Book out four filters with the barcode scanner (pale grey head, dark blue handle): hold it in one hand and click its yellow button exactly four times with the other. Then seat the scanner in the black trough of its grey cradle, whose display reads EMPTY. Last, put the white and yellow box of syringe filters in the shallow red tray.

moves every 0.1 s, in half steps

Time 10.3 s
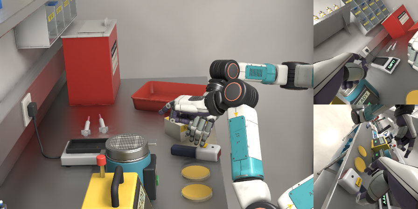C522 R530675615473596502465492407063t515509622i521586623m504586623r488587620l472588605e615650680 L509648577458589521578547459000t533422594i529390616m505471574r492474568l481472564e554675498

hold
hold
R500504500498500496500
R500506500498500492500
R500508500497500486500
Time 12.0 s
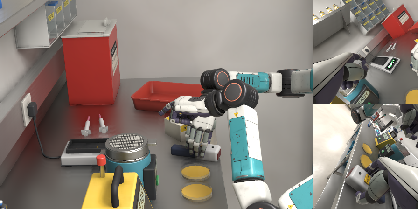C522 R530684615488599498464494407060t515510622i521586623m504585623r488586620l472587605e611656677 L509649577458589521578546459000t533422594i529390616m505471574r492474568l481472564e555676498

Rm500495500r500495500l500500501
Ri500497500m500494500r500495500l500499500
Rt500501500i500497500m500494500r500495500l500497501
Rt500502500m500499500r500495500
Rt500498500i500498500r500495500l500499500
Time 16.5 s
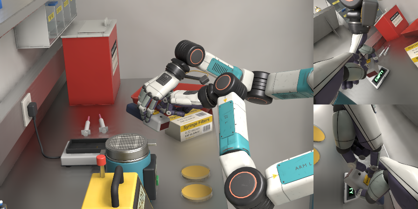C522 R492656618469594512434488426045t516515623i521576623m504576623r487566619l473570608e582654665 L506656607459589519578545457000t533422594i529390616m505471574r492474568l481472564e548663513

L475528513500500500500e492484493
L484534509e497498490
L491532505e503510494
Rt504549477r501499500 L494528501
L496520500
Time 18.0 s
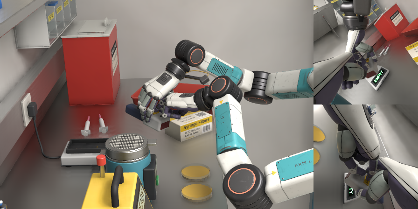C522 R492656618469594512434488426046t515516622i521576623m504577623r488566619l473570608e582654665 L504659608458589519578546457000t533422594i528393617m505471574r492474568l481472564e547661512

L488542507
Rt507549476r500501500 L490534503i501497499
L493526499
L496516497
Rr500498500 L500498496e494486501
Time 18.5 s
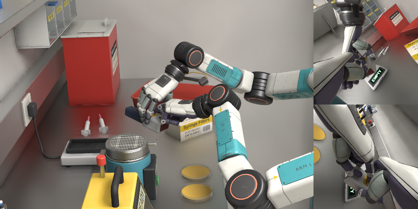C522 R492657619469594512434488426046t515516623i521576623m504577623r487566619l473570608e582655665 L503663609457588521577548457000t533422594i529385613m505471574r492474568l481472564e548664512

L505480493
L510466493i500505503
Rr500503500 L509466495i499506503
Rr500505501 L501498502
Rm501483495r500503500 L491536505i500501500
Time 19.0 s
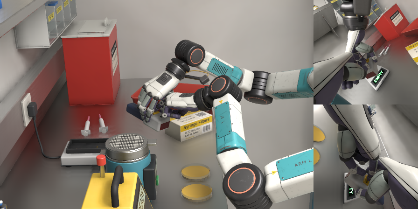C522 R492656618469594512434488426045t517516623i521576623m504576623r487568620l473570608e582654665 L504659608458589519578546457000t533422594i529391616m505471574r492474568l481472564e547661512

Rt505549477m501484495r501494499 L488542504i500499499
L492534502
L493524499i500502501
Rm500483494r500504501 L495516498i500502501
L500498496
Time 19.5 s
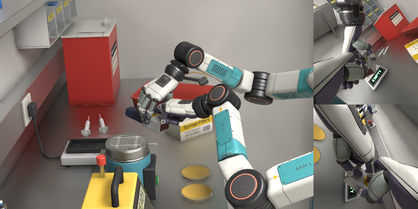C522 R492657619469594512434488426046t516516623i521576623m504576623r488566619l473570608e582655665 L503663609457588521577548457000t533422594i529385613m505471574r492474568l481472564e548664511

L506480494i500504502
Rm500483495r500500499 L508466494i500505502e489474506
Rr500497499 L509466495i499505502e488474504
Rr500495499 L502500499i499503502
Rr500495499 L491536505i500501501
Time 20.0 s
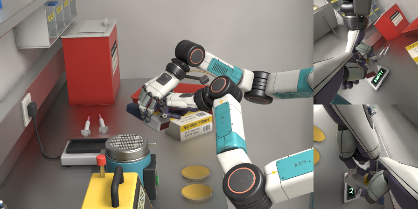C522 R492656618469594512434488426045t517515623i521576623m504576623r487566619l473570608e582654665 L504659608459589519578546457000t533422594i529390616m505471574r492474568l481472564e547661512

Rr500497499 L487542505i500499500
Rr500502500 L490534503
hold
Rr501500500
Rr501497499 L501498497i500506503
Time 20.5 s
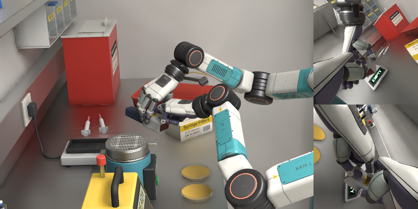C522 R492658619469594512434488426046t515516623i521576623m504577623r488566619l473570608e582655665 L503662609457588521577548457000t533422594i529385614m505471574r492474568l481472564e548664511

L506480494i500507503
L510466493i500507503
L514462492i500506502
L525466487e491480500
L535474481i500499499e493488490
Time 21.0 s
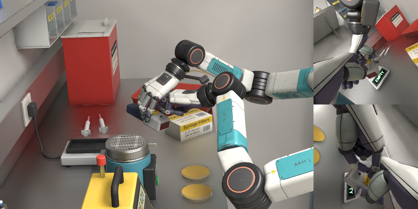C522 R492656618468594512434487426045t517515623i521576623m504576623r488565618l473570608e582654665 L507654606458589519578546457000t533422594i529393617m505471574r492474568l481472564e546660512

L541478478i500497499
L539482479
Rt504549476r500499500 L532486483
L521492489
L511496494
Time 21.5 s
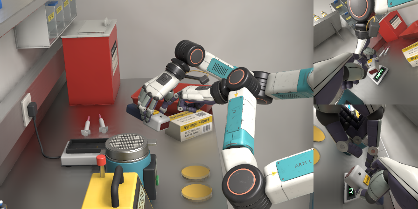C522 R492656618469594512434488426045t517515623i521576623m504576623r488565618l473570608e582654665 L515651602459589519578545457000t533422594i529390616m505471574r492474568l481472564e546660510

hold
hold
R491500500501496502500 L501494488
R482500501502490504500 L502490474
R469502501505482504500t503549476m501483494r500500501 L501486456
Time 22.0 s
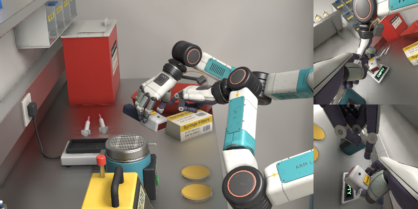C522 R489656618466593511439487422045t517516623i521576623m504576623r488565618l473570608e581654664 L516649598459589519578545457000t533422594i529390616m505471574r492474568l481472564e546660508

R457504500507476505500 L503482442503500501500
R449506502508472507500 L501476427e497494436
R445506502506470508500r500504501 L501474418e491468416
R440506503506468508500 L502472415500498500500e495468414
R440506503509466509500 L503472417e504484423
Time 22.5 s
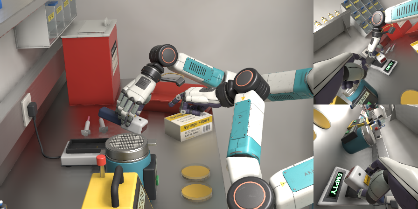C522 R473659619458591506464490407045t514516622i521576623m504577623r488569620l473570608e571652656 L516643577458588520578547458000t533422594i529390616m505471574r492474568l481472564e545656489

R438506504509466509500t505549477r500498499 L503476426502500499500e511494435
R441506504509468509500 L502480440501500502500e512496446
R447506503509472509500t506549477r500496499 L501486456
R456504503506476508500r500494499 L501490472
R470502503505484504500 L502496487
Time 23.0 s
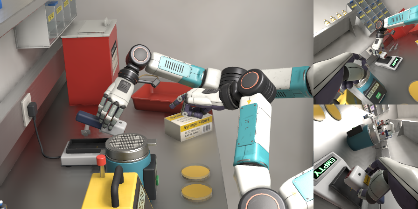C522 R458661619451587500491495401045t515516623i521576623m504576623r487567619l473570608e557644643 L516639564457588521578547458000t533422594i529390616m505471574r492474568l481472564e547655476

R480500501504490503500r500498500
R491498500502494504500r500502500
R498498501
hold
Rt506549477r501494498
hold
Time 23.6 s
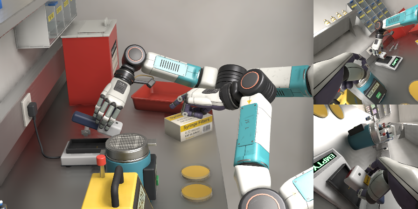C522 R456661620450587499495496400045t515516623i521576623m504576623r487568619l473570608e555640640 L516639564457588520578547458000t533422594i529390616m505471574r492474568l481472564e548655475

hold
hold
R503496501 L502496499
hold
hold
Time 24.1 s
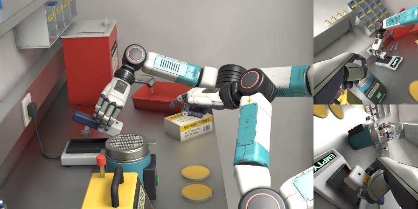C522 R456661620450587499495496400045t516515623i521576623m504576623r488566619l473570608e555641640 L516639564457588520578547458000t533422594i529390616m505471574r492474568l481472564e548655475

hold
R500510500499500498500
R500522500499502498500
R500528500499502498500
R503526501
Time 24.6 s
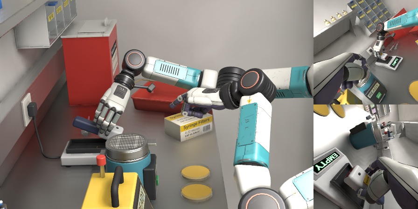C522 R456666620451587499494495400045t516515623i521576623m504576623r488566619l473570608e555642640 L516639564457588520578547458000t533422594i529390616m505471574r492474568l481472564e547655475

R502526499
R500524500
R499524498
R497520499
R494520501t505549476r500498500
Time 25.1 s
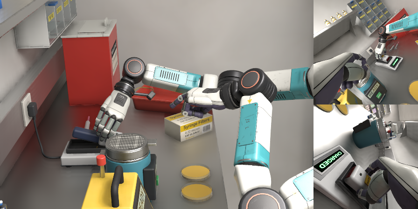C522 R456671619451587499494495400045t514516622i521576623m504577623r488565618l473570608e555645639 L516638564457588520578547458000t533422594i529390616m505471574r492474568l481472564e547655475

R492524502
R493526504r500499500
R495524503m500481494r500501500
R497514504
R499504503
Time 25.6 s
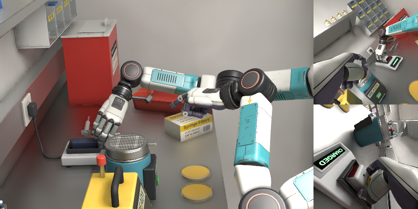C522 R454674620452588499494495400045t514517622i521576623m504578623r486567619l473570608e554644636 L516639564457588520578547458000t533422594i529390616m505471574r492474568l481472564e548655475

Rt508548477r501498500
hold
hold
Rt503527492i499482497m500490497r501500500
Rt499500500i499500500m500501500r500501500
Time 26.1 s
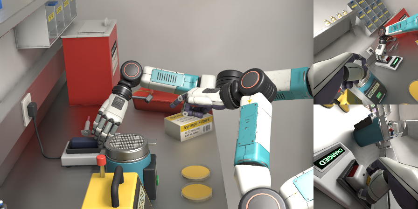C522 R454674620452588499494496400046t514516622i521577623m504578623r487567620l473570608e553644636 L516639564457588520578547458000t533422594i529390616m505471574r492474568l481472564e548655475

Ri500501500l500501500
Rt500499500r500501500
R501502502500500500500i501500500m500500499r500501500l500502500
R501502502t501499500m500501500r500502499l500502500
Rt501496499i500504500m500504500r500506499l500505500
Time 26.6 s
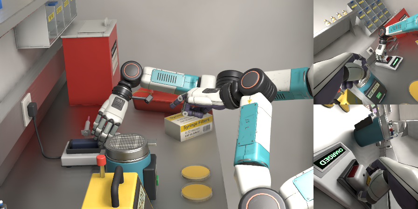C522 R454674620452588499494496400051t513514622i522579623m505581623r486569619l472573608e554644636 L516638564457588520578547458000t533422594i529390616m505471574r492474568l481472564e547655475

Rt502493499i500508500m500508500r501509500l500511498
Rt503491499i499512499m500509499r501517500l500512498
Rt504491500i500507499m500507499r501515500l500510498
R503490501t502495501i500504500m500506500r500511500l500508498
R504474500t500500501m500502500r500505500
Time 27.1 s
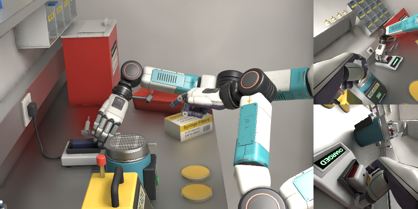C522 R454674620452588499494496400072t516504622i521590623m504592623r487588619l472587605e554644637 L516639564457588520578547458000t533422594i529390616m505471574r492474568l481472564e547655475

R509452500i500499500
R515430499500502500500t499502500m500498500
R526424506495512498500t499496500i500504499m500504500r500506500l500505498
R541436521485528497500t500492500i500508498m500508500r500508500l500508497
R551462532478542493500t500489500i500510498m500511500r501508500l500508496e559538573
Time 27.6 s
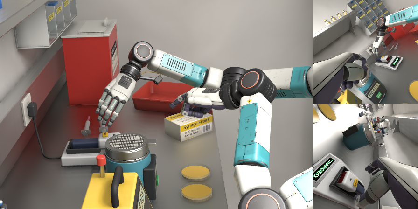C522 R462657623453588500479489403081t515500622i521595621m504597623r487595620l472595602e559644645 L516639564457588521578547458000t533422594i529390616m505471574r492474568l481472564e548655475

R553488535476548493500t500488500i500510497m500510500r501508501l500508496e571544573 L501500502
R553506535473552492500r500509500
R551510536471552493500
R551508536472552495500
R551508536473552492500
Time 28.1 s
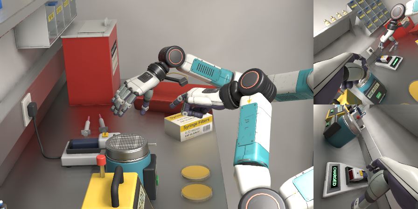C522 R476659633459591499435470430093t515490622i521603619m504605623r487605620l472601599e579656663 L516639564457588520578547458000t533422594i529390616m505471574r492474568l481472564e547655475

R551510536473552492500
R552510538473552492500
R552510538473552492500
R551510536471552493500
R551510536473552492500
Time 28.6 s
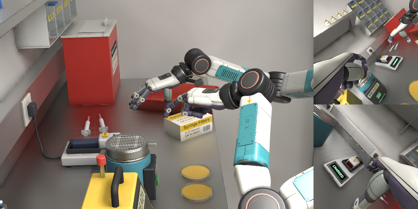C522 R491662643464593494409464480093t515490622i521603619m504605623r487605620l472601599e600658673 L516639564457588520578547458000t533422594i529390616m505471574r492474568l481472564e547655475

R552510538473552492500
R552510538473554492500
R552510538473554492500e546502509
R550510539473552492500
R552512538473552492500
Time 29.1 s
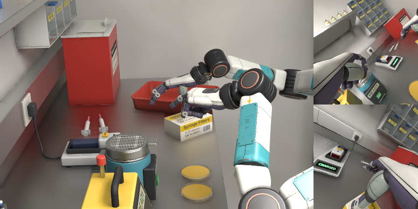C522 R505664654466593488411472535093t515490622i521603619m504605623r487605620l472601599e615657678 L516639564457588520578547458000t533422594i529390616m505471574r492474568l481472564e548655475

R552512538473552492500
R552512538473554492500
R549512537475550491500
R545510533477544492500
R536508524482536492500
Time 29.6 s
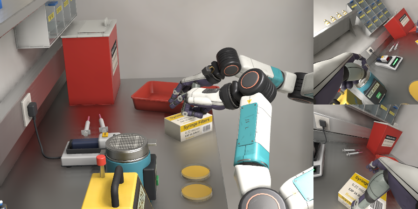C522 R518667663465592482435490576093t515490622i521603619m504605623r487605620l472601599e623661677 L516639564457588520578547458000t533422594i529390616m505471574r492474568l481472564e548655475

R525506516487526493500
R515504510492514498500
hold
hold
R500498500
hold
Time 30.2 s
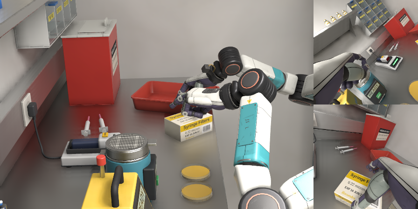C522 R521668665465591480442495582093t515490622i521603619m504605623r487605620l472601599e623662676 L516639564457588520578547458000t533422594i529390616m505471574r492474568l481472564e548655475

R500506500498500496500
R498518501496500493500
R498532501496500493500
R499546498497500495500
R501548497
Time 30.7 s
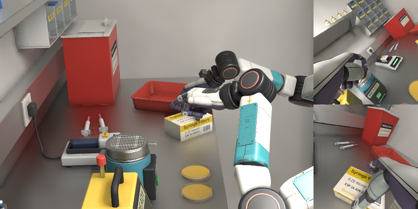C522 R520676665469593478442500582093t515490622i521603619m504605623r487605620l472601599e624665675 L516639564457588520578547458000t533422594i529390616m505471574r492474568l481472564e548655475

R502540499
R500526500
R500510500l499500500
hold
R502502499
hold
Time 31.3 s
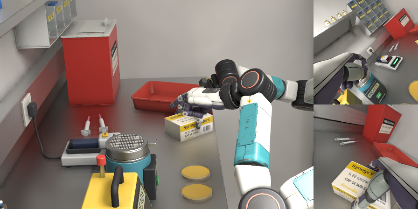C522 R520681665469593478442500582093t515490622i521603619m504605623r487605620l472602598e625667674 L516639564457588520578547458000t533422594i529390616m505471574r492474568l481472564e548655475

Ri500497501m500496500r500497500
Ri500496501m500495500r500495500
Ri500496501m500495500
Rm500495500r500496500
Rm500495500r500496500
Rm500495500r500496500
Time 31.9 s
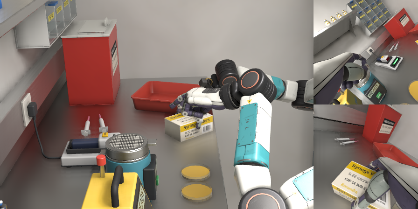C522 R520681665469593478442500581093t515489622i521599620m504598623r487599620l472602598e625667674 L516639564457588520578547458000t533422594i529390616m505471574r492474568l481472564e548655475

Rm500495500r500496500
Rm500495500r500496500
Rm500495500r500496500
Rt500504501i500503499m499500500r500499500
Rt500509502i500501500m500499500
Rt500514502i500498501m500498500
R501494502t500513502m500496500
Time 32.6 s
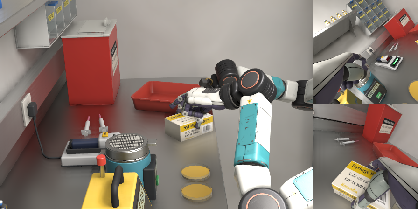C522 R520681665469593478442500581090t515492623i521600620m504594623r487594620l472603598e625667674 L516639564457588520578547458000t533422594i529390616m505471574r492474568l481472564e548655475

R500484504i500496501m500494500r500498500l500498501
R499464512t499511501
R498442517i500496501
R495424530500504500500t498511501r500497500e484456520
R495416546500508500500e483446523
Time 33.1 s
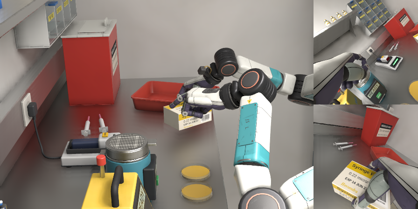C522 R520669669469593478443500582088t515493622i521599620m504593623r487593619l472601599e622661677 L516639564457588520578547458000t533422594i529390616m505471574r492474568l481472564e548655475

R494426565500514500500
R493448583500524500500
R490470596500530500500
R490492600500534500500
R490504600501536502500
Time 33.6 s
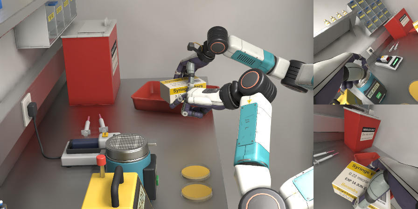C522 R517658693465593485464501593088t515493622i521598621m504593623r487593619l472601599e618650680 L516639564457588520578547458000t533422594i529390616m505471574r492474568l481472564e548655475

R490508600501536502500
R489508601502536499500
R488508600502536499500
R488508592503534501500
R492506582501530502500
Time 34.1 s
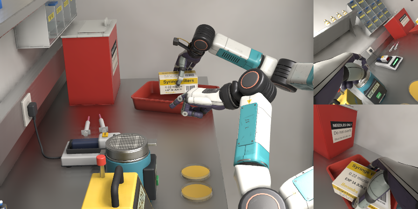C522 R514660721463593498496501600088t515493622i521598621m504593623r487593619l472601599e607649679 L516639564457588520578547458000t533422594i529390616m505471574r492474568l481472564e548655475

R494504565501524502500
R494504544503516501500
R495502525502510499500
hold
hold
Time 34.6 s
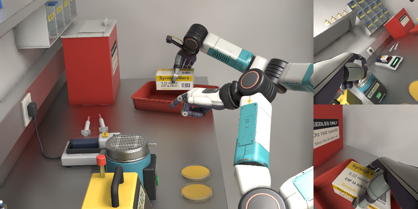C522 R513661732463593503510501599088t515493622i521598621m504593623r487593619l472601599e600648676 L516639564457588520578547458000t533422594i529390616m505471574r492474568l481472564e548655475

hold
hold
R502512499501498502500
R503530501500496500500
R503550501500496500500
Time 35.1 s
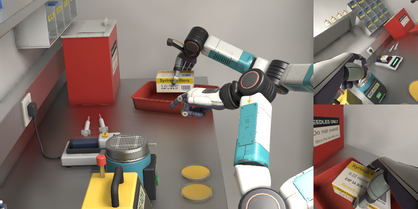C522 R513665732463593503509501600088t515493622i521598621m504593623r487593619l472601599e601650677 L516639564457588520578547458000t533422594i529390616m505471574r492474568l481472564e548655475

R502560499
R502556499e516516500
R500544500
R500532500
R502524499t499508501i500499500m501496500
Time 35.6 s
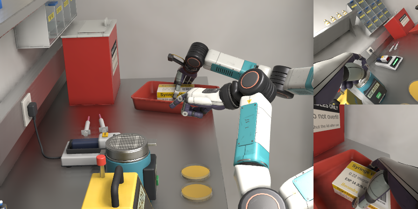C522 R513680732462593503508500600088t515493622i521598621m504593623r487593619l472601599e605655676 L516639564457588520578547458000t533422594i529390616m505471574r492474568l481472564e547655475

R502512499t500503500m500499500r500499500
Rt500500501i500501500m500501500r500501500
Rt500500501
Rt499500500i500501500m500501500r500501500
Rm500501500r500502500
Rm500503500r500504500
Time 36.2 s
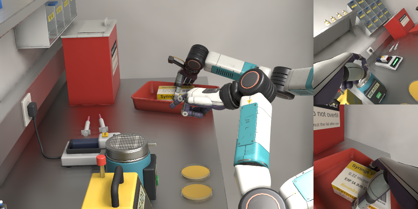C522 R513680732462593503508500600092t515490622i521600620m504595623r487595619l472601598e605655676 L516639564457588520578547458000t533422594i529390616m505471574r492474568l481472564e547655475

hold
Rr500502500
Rt499501501
Ri500499500
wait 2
R500502500498500501500t499503501
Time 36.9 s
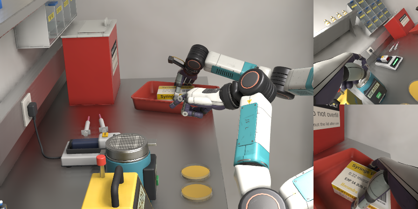C522 R513680732462593503508500600093t515489622i521600620m504597623r487597619l472601598e605655676 L516639564457588520578547458000t533422594i529390616m505471574r492474568l481472564e547655475

hold
Rt499504501
hold
Rl499499501
Rt500505500
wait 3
Rt499503501
hold
hold
Rl500497501
hold
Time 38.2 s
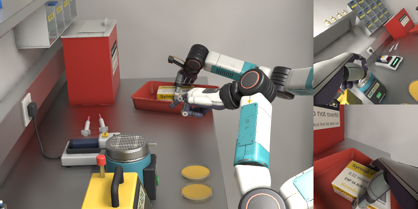C522 R513680732462593502508501600092t515491622i521600620m504597623r487597619l472601598e605655676 L516639564457588520578547458000t533422594i529390616m505471574r492474568l481472564e547655475

Rt498503501
hold
R502502499500500500500l500497501
hold
hold
Ri500501500l499499501
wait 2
Ri500499501
Ri500498501
Rl500499501
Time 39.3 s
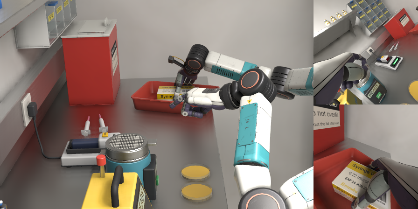C522 R513680732462593502508501600093t515491622i521601620m504597623r487597619l472600599e605655676 L516639564457588520578547458000t533422594i529390616m505471574r492474568l481472564e547655475

Ri500498501
Rt499503501l500499501
Ri500498501l500500501
hold
Rl500499500
Rt499504501i499498500l500501500
Rt499505501
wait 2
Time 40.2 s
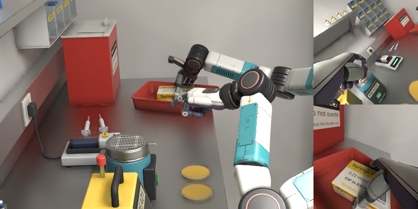C522 R513680732462593502508501600092t515491622i521599620m504597623r487597619l472603597e605655676 L516639564457588520578547458000t533422594i529390616m505471574r492474568l481472564e547655475

Rt498504500
Rl499498501
hold
Rl500497501
Ri501500501l500497502
Rt499502501l500497502
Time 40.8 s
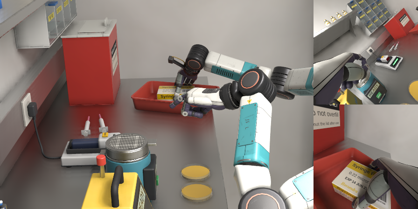C522 R513680732462593502508501600092t515492622i521600620m504597623r487597619l472602598e605655676 L516639564457588520578547458000t533422594i529390616m505471574r492474568l481472564e547655475

hold
hold
R499502498
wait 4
Ri500498500
hold
Rt499504501l500497501
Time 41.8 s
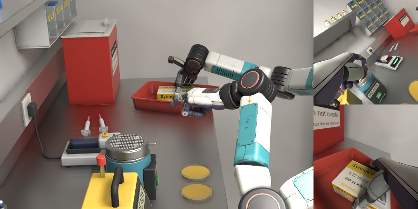C522 R513680732462593502508501600092t515491622i521599620m504597623r487597619l472601599e605655676 L516639564457588520578547458000t533422594i529390616m505471574r492474568l481472564e547655475

R499494498
R500482500
R500462500l500498501
R500440500l500501500
R504426495t501501500i500501500l500502499
